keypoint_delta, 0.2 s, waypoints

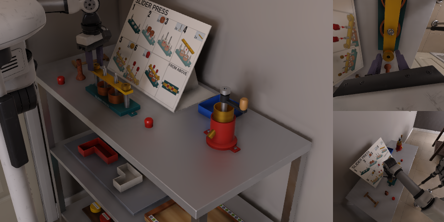R -251 648 1378, 0 100 -1, -55 -1 -83, 38. Base. Camera 745, 0 52 85, 100 1 0

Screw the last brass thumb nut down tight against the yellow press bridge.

R500500499473499511526499492
